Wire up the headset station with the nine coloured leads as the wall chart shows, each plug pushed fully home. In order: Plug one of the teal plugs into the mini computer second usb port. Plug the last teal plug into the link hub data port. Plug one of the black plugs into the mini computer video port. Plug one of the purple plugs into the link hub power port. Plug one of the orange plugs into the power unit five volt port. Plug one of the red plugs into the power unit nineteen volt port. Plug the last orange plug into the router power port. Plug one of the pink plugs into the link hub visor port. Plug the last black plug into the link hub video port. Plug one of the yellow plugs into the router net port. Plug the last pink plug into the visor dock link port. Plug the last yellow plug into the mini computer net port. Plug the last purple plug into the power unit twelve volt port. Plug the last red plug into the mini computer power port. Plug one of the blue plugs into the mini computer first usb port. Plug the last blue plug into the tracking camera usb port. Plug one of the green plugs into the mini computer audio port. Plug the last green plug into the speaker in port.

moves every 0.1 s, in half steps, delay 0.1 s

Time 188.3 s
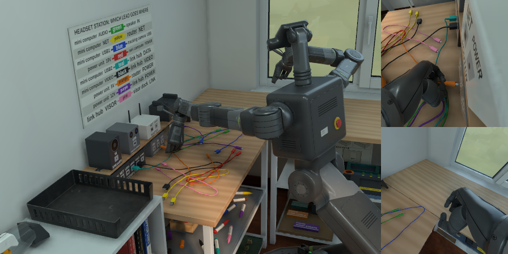C523 R589662769460591508520500598006t517532607i518562608m507543574r490540566l479539560e677639758 L458727729463589526500472596000t513458604i519447607m506455563r490458556l478458551e510663673

hold
hold
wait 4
L511494489498506498500
L520492479496510498500
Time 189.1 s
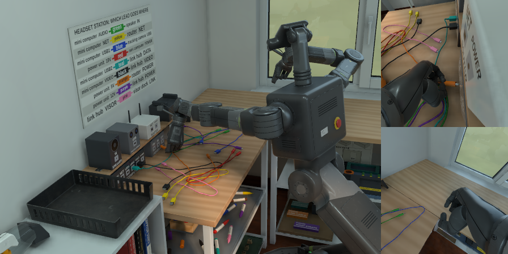C523 R589662769460591508520500598006t517532607i518562608m507543574r490540566l479539560e677639758 L459727729464590526501473596000t513458604i519447607m506455563r490458556l478458551e509663673

L522490468494518496500
L521492461490526493500
L519490457486534493500
L517492457486538493500
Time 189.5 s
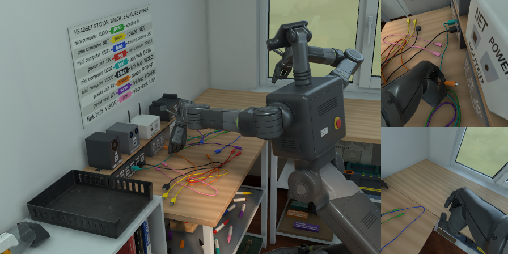C523 R589662769460591508520500598006t517532607i518562608m507543574r490540566l479539560e677639758 L463726722471592526517479596000t513458604i519447607m506455563r490458556l478458551e496660661

L513492459484538493500
L509494461484538495500
L507494460484538495500
L505494460482538497500
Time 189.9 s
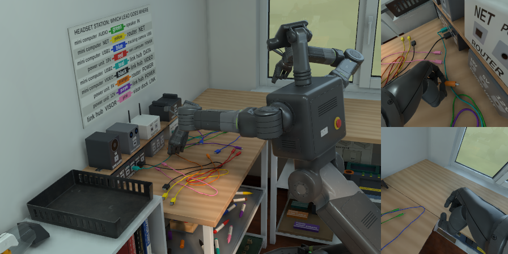C523 R589662769460591508520500598006t517532607i518562608m507543574r490540566l479539560e677639758 L466725715481596522541487590000t513458604i519447607m506455563r490458556l478458551e488658652

L503494458482538497500
L501494456482538499500
L498498452484534499500
L495500456486528499500
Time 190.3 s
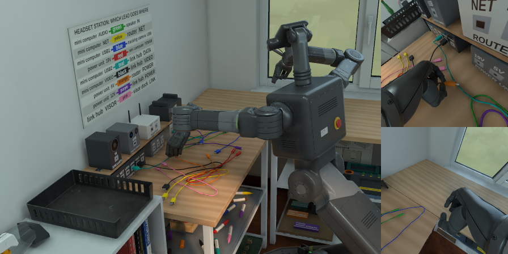C523 R589662769460591508520500598006t517532607i518562608m507543574r490540566l479539560e677639758 L467724706487598515563497578000t513458604i519447607m506455563r490458556l478458551e484655644

L488506469492520499500
L479514484496512500500
L482520495
L490520497
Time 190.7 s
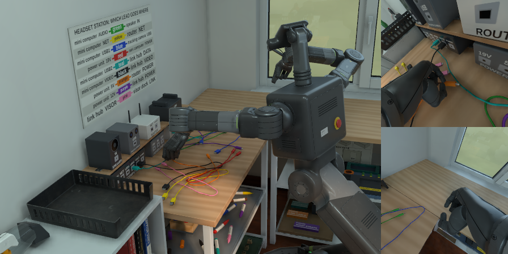C523 R589662769460591508520500598006t517532607i518562608m507543574r490540566l479539560e677639758 L464727702489599512570500571000t513458604i519447607m506455563r490458556l478458551e482654641

L498516500
L500510498i506526479r500499500
Lt508479484i505522483m500500501r500499501l500501501
Lt506492496i502509494m500501505r500500503
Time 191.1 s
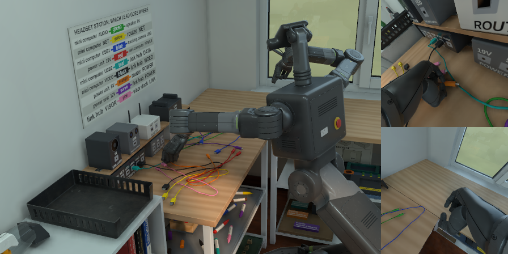C523 R589662769460591508520500598006t517532607i518562608m507543574r490540566l479539560e677639758 L463730702488599512570500571000t513459604i519447607m506455563r490458556l478458551e482656641

Lt505506501i499494500m500500506r500502508l501503505
Lt505510503i499490501m500501505r500502505l501502505
Lt505510502i499489501
Li499493501m500500502r500500502l500500502
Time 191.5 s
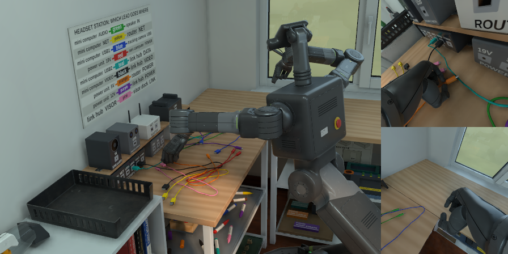C523 R589662769460591508520500598006t517532607i518562608m507543574r490540566l479539560e677639758 L463730702488599512570500571002t517465606i518440607m506456569r490459562l479461556e482656641

Lt500502500i499499500m500500505l500500502
Li500501500r500500502
Lm500500502r500500502l501500502
Lm500500501
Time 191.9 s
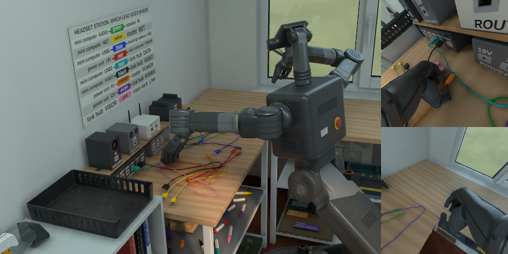C523 R589662769460591508520500598006t517532607i518562608m507543574r490540566l479539560e677639758 L463730702488599512570500572008t518469607i518437608m507457574r490459564l478461558e482656641

Lt500499500
Ll500500501
hold
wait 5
L500498500500488502500
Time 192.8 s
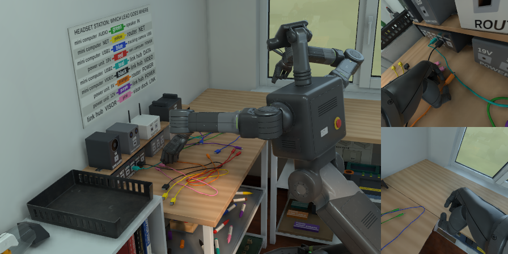C523 R589662769460591508520500598006t517532607i518562608m507543574r490540566l479539560e677639758 L463730702488599512570500572007t518469607i518437608m507457574r490460566l479461560e482656641

L502498500500474502500
L504500502500468500500
L502498500500466500500
L502498500500466500500
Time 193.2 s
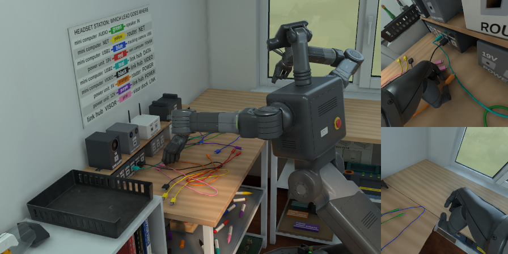C523 R589662769460591508520500598006t517532607i518562608m507543574r490540566l479539560e677639758 L464730703486599509555500584007t518469607i518437608m507457574r490460566l479461560e485658646

L502498500500466500500
L504498500500468500500
L504498500500470500500
L502498500502480500500
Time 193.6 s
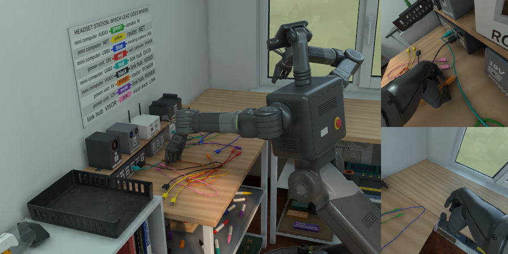C523 R589662769460591508520500598006t517532607i518562608m507543574r490540566l479539560e677639758 L464730703484599505535501594007t518469607i518437608m507457574r490460566l479461560e488660650

L500498500e505496508
hold
Lt500498500i500503500
Lt500497499i500503499
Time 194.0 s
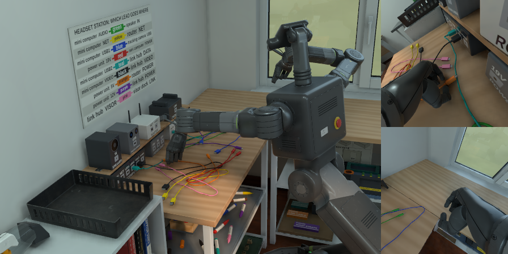C523 R589662769460591508520500598006t517532607i518562608m507543574r490540566l479539560e677639758 L464730703484599505531500595006t518468607i518437608m507457574r490460566l479461560e488660651

Lt501490495i502509495m500500498r500500498l500500498
Lt500499499i500501499m499500500r500500501l501500500
Lt500494497i501506497m500500499r500500499l500500499
Lt499504503i499497503m500500502r500500501l500500501
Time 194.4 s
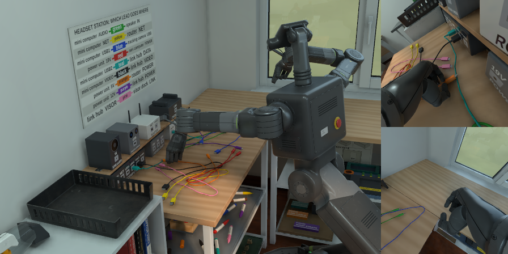C523 R589662769460591508520500598006t517532607i518562608m507543574r490540566l479539560e677639758 L464730703484599505531500595000t518463604i519443605m506457573r490460566l479461559e488660651

Lt500501501i500500501m500500501
Lt499504503i499496503
Lt500502501
L496498498
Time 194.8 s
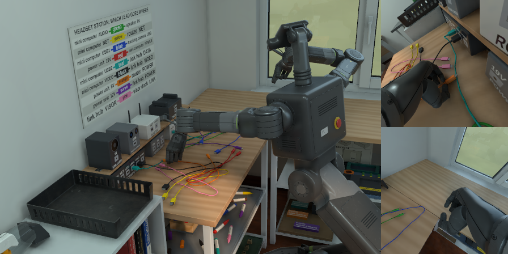C523 R589662769460591508520500598006t517532607i518562608m507543574r490540566l479539560e677639758 L464730703484599505531500595002t517465607i518440608m506457574r490460566l478461559e488660651

L494498500t500497500i500503500
Lt500494500i501505500
L498498500t500495500i501505500
Lt501497498i501504498
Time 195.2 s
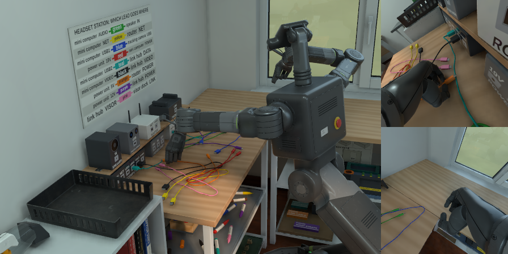C523 R589662769460591508520500598006t517532607i518562608m507543574r490540566l479539560e677639758 L463730703484599505531500595000t517462607i519443609m506457574r490460566l478461559e489660652

Lt502489492i503513491m500500498r500500498l500500498
Lt503479484i504520484m500500497r500500497l501500497
Lt503477483i505521484m500500497
Lt503482488i504517489m500500497r500500497l501499497
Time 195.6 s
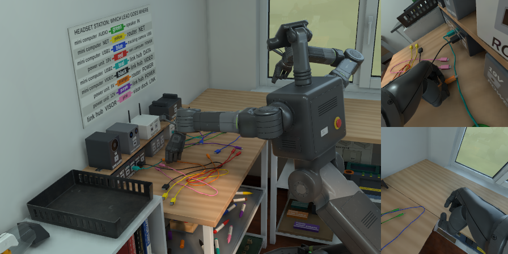C523 R589662769460591508520500598006t517532607i518562608m507543574r490540566l479539560e677639758 L463730703484599506531500595000t518460605i519446606m506457571r490460563l479461557e489660652

Lt502486491i503514492m500500497r500500497
Lt501488493i502512494m500500497l501499498
Lm500500497r500500497l500500498
hold
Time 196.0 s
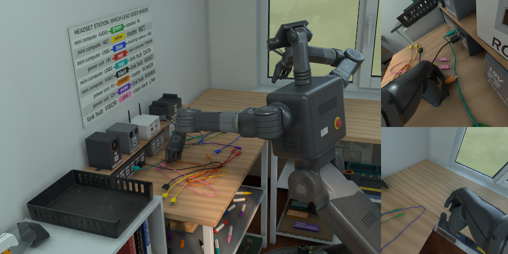C523 R589662769460591508520500598006t517532607i518562608m507543574r490540566l479539560e677639758 L463730703484599506531500595000t518460606i520446607m506457568r490460560l479460554e489660652

Lt502487492i502513492m500500497r500499497l500500498
L500498496
Lt502488493i502511493r500500499
Lt501496497i501504497m500500503r500500502l500500502
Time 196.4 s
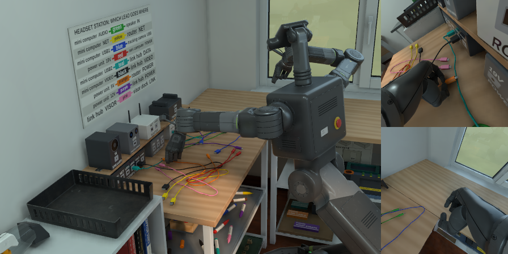C523 R589662769460591508520500598006t517532607i518562608m507543574r490540566l479539560e677639758 L463730703484599506531500595000t517460606i519446607m506457565r490459558l479460552e489660652

Lt500505500i499495500m500500507r500501504l500501503
Lt500507501i499492501m500500506r500501508l500501506
Lt500508501i499492501
Lt500505501m500500502r499499503
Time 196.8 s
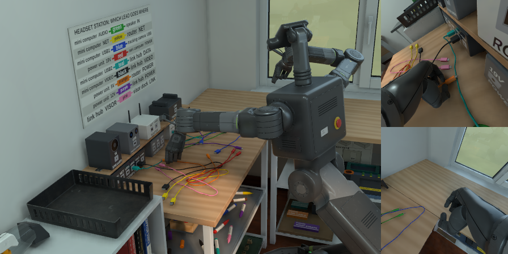C523 R589662769460591508520500598006t517532607i518562608m507543574r490540566l479539560e677639758 L463730703484599506531500595004t517467606i518439608m506457571r491460565l479461558e489660651

Lt500502500i500499500m500500502r499499501l500500502
Lm500500503
Lr500500501
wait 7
L502498500500486500500
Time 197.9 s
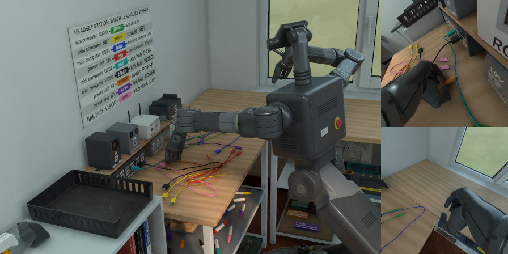C523 R589662769460591508520500598006t517532607i518562608m507543574r490540566l479539560e677639758 L463730703484599506531500595006t517469606i518438608m506457574r490460566l478461560e489660651

L504498502500474500500t500497500i500502500
L506498502500478500500t501495498i501504498m500500499r500500499l501500499
L504498498500490500500t500498500i500502500m500499500r500501500l501500500
Lt501496498i501505498m500500499r500500499l500500499
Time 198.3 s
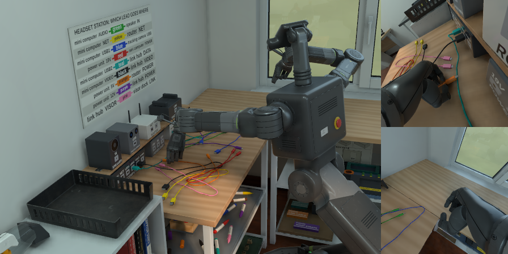C523 R589662769460591508520500598006t517532607i518562608m507543574r490540566l479539560e677639758 L464730704483599503519500598002t518465605i519440607m506457574r490460566l479461559e491661654

L498498496t501491496i501509496m500500497r500500497l500500498
L496498498t500501500i500501500m500500501r500499500l500499500
L494498500t499502502i499499502r500500501l500500501
L494498500t500494497i501507497m500500501r500500501l500500501
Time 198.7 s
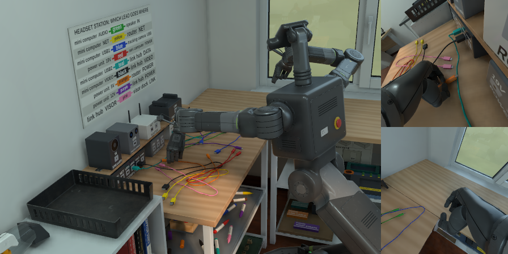C523 R589662769460591508520500598006t517532607i518562608m507543574r490540566l479539560e677639758 L463730704483599503519500598000t518464605i519443607m506457574r490460565l479461559e491661655

Lt501490495i502510495m500500497r500500498l500500498
Lt501489494i502511494r500500497
Lt501489495m500500497r500500497
Lt501489494i501511494m500500497r500500497l501499498
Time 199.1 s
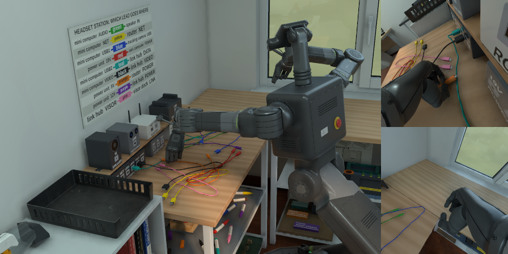C523 R589662769460591508520500598006t517532607i518562608m507543574r490540566l479539560e677639758 L463730704483599503519500598000t518462605i522446606m507457571r490460563l478461557e491661655

Lt502487493i500511494r500499498l501499498
Li499512493r500499498
Lt502489494i500511494r500499499
Lt501498498i501501498m500500502r500500502l500500501
